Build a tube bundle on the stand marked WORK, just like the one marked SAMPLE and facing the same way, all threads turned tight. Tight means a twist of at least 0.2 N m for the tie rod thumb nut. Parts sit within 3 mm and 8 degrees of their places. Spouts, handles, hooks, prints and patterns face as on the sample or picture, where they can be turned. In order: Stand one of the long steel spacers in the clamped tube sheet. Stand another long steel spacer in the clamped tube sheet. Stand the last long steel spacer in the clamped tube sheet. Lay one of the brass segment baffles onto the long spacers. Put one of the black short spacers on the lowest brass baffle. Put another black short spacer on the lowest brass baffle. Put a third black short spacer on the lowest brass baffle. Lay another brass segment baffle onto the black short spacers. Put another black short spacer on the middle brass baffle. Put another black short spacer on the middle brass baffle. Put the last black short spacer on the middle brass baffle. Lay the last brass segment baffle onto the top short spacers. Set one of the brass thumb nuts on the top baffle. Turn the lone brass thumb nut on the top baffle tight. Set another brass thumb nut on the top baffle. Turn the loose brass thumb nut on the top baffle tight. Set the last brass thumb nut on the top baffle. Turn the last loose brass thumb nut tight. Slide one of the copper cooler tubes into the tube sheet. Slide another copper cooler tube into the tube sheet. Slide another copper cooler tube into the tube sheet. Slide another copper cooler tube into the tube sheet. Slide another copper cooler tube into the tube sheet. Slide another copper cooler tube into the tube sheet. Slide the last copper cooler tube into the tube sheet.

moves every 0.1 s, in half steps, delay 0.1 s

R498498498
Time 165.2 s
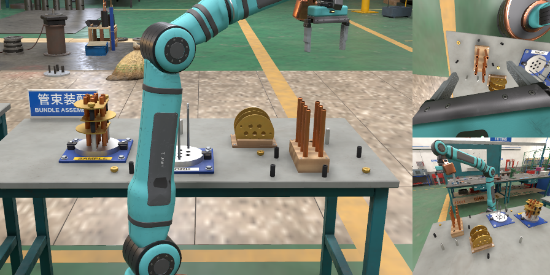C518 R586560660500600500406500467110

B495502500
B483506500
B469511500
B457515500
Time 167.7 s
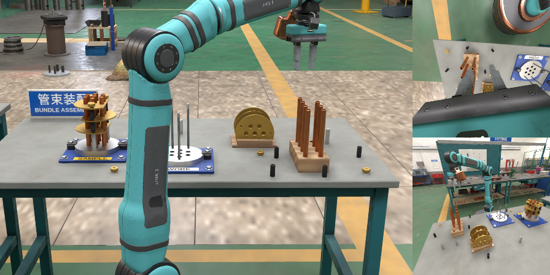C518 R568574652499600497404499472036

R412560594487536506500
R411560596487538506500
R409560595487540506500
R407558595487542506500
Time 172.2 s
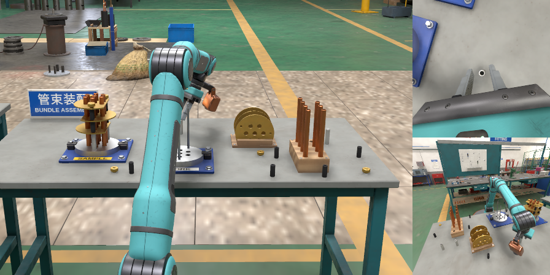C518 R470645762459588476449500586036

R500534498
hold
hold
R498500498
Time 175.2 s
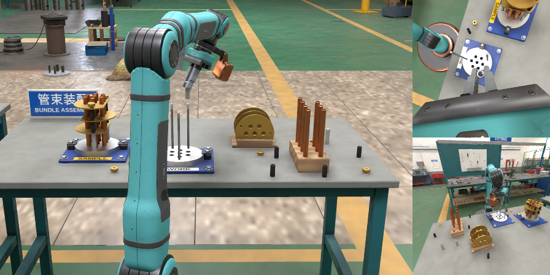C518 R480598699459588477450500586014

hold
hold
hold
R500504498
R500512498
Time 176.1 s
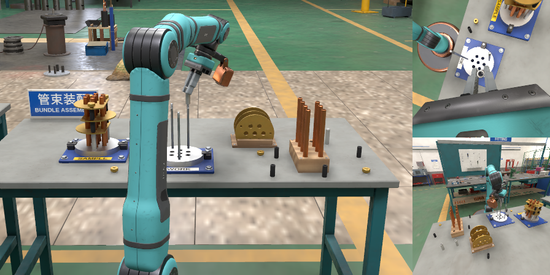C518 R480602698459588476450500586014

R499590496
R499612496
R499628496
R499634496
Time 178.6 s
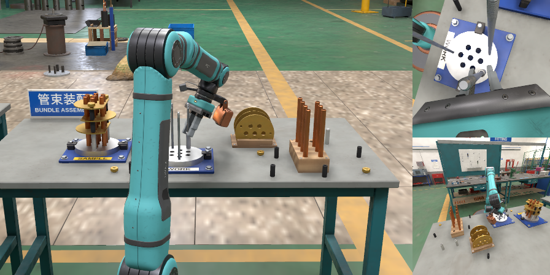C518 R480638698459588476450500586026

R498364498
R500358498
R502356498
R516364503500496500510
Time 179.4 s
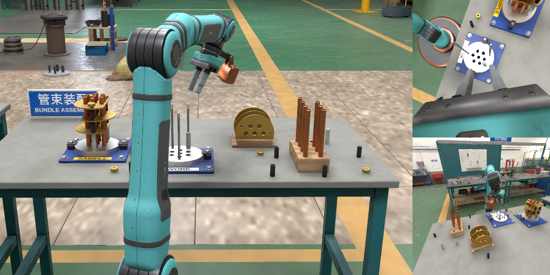C518 R486601700461589475446500584036

R631526538500454500500
R633542539500452500500
R631548538500450500500
R632552536498448500500
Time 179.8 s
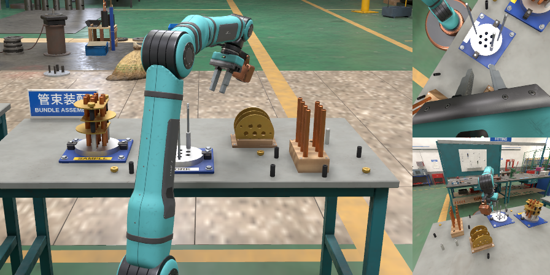C518 R506603706467589467428499570036

R632554536498448500500
R632554536500448500500
R632554536500450498500
R631554538500450498500
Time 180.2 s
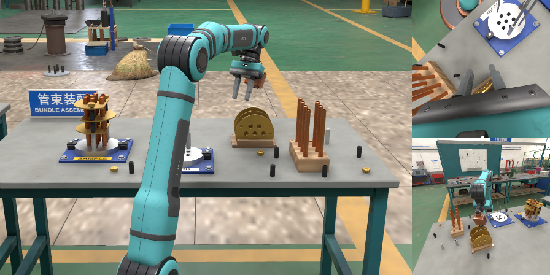C518 R529613713479588458410499544036

R631554538500448498500
R631554538500448498500
R631554538500448498500
R631554538500450500500
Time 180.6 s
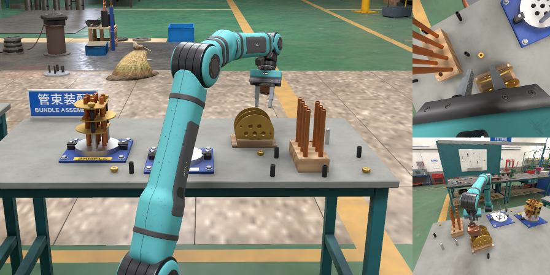C518 R550621720491588454402499517036

R633554539500452500500
R633554539500456500500
R629556538500464498500
R618554534500474498500
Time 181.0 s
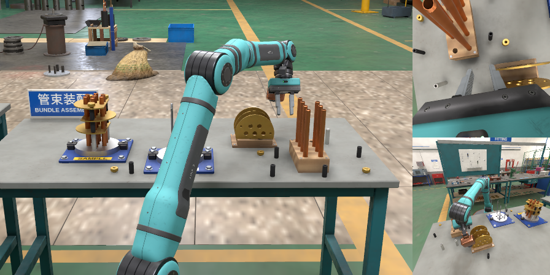C518 R571630726503588453400499492036

R591552527
R560542517500492498500
hold
R512510502
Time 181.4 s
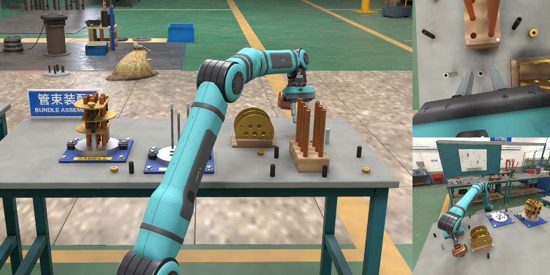C518 R585639730507588454401499483036

hold
hold
R498514500
R498530500
R498548500
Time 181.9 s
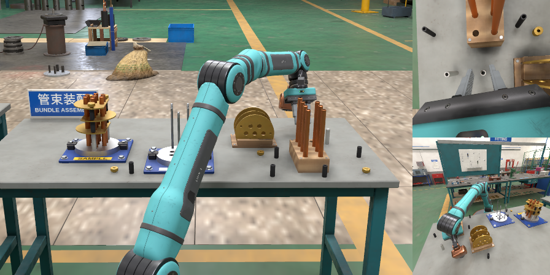C518 R586640731508588454402500483036

R498554500
R498548498
R498534498
R498518498
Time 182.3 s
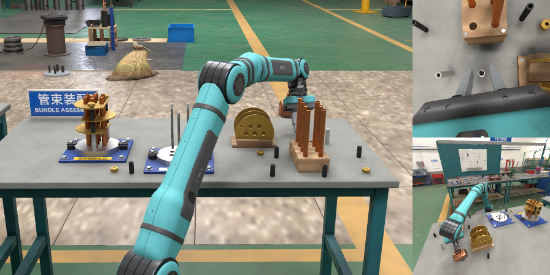C518 R586648731508588454402500483036

hold
hold
R498498498500500500464
hold
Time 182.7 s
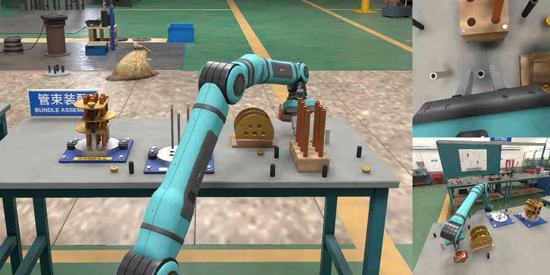C518 R586651731508588454402500483036

hold
hold
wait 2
R495476495
R486454489
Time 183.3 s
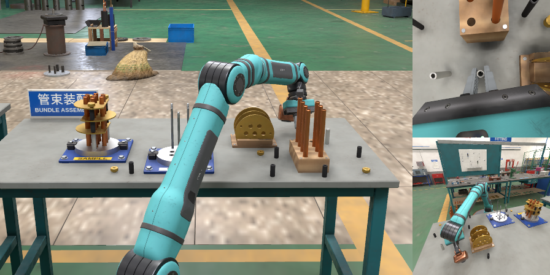C518 R586651731508588454402500483015

R463424479
R439404466
R416396458502496500500
R401396453500494500500
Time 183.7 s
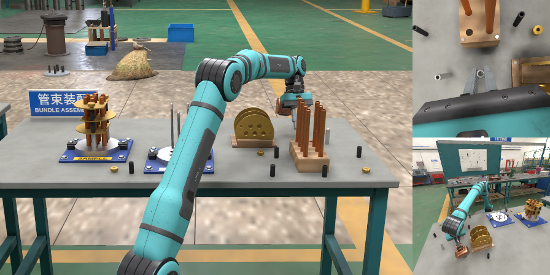C518 R582642729508588454402500483015

R391402454500486500500
R384408456500482500500
R380414458500476500500
R375418461500472502500
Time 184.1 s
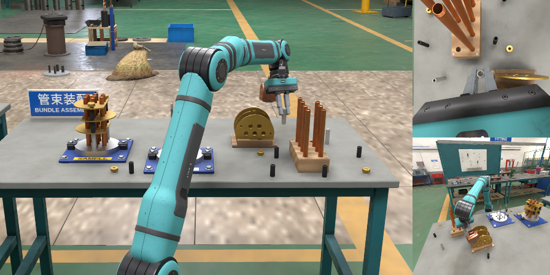C518 R566627722511588455403500477015

R373424463500470502500
R370428464500470502500
R368432466500470500500
R364436465500470500500
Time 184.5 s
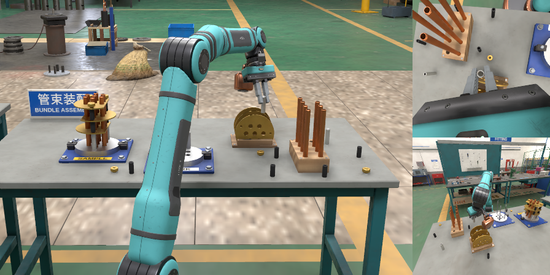C518 R548616717517588456407500463015

R362442467500470500500
R362444467502470500500
R359450468502470500500
R357454468502470502500
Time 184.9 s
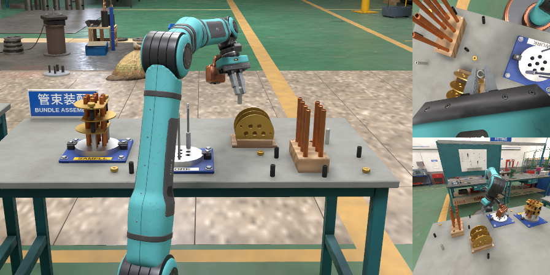C518 R524605712525588460416500446015

R355460468500470502500
R355464468500470502500
R356470466500472500500
R354476463500474500500
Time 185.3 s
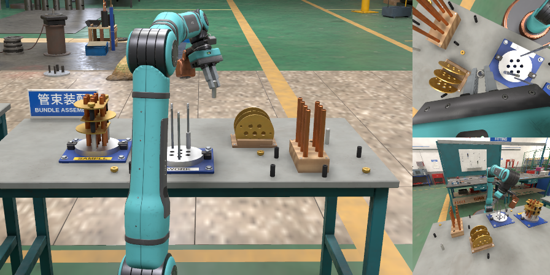C518 R502599707531588465426500433015

R355486461500480500500
R361498460500486502500
R387510463
R418518471
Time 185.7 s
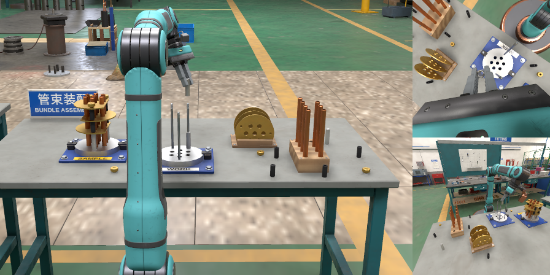C518 R482597702536588469434500425015

R453516481
hold
R491502494
hold
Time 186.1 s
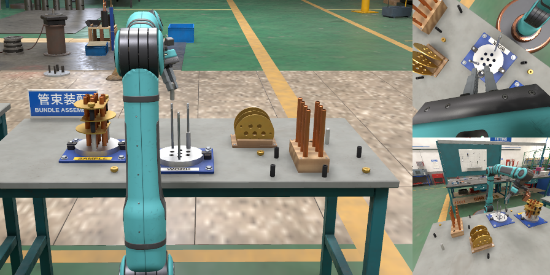C518 R469599698536588470436500423015

hold
hold
R500504498
R500512498
R500520498
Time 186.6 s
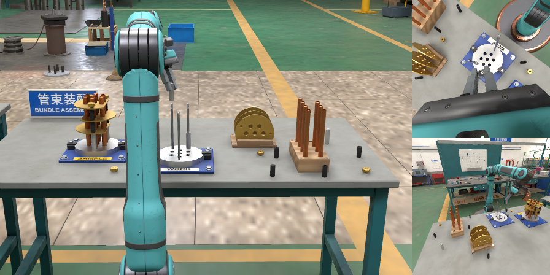C518 R468600698535589470436500423015

R500528498
R500542498
R498562498
R499588496
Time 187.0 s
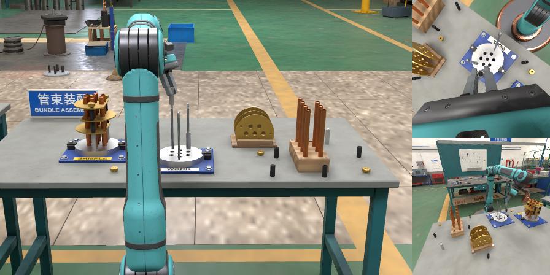C518 R468604698536588470436500423015

R499612496
R499628496
R498636498
R498628498
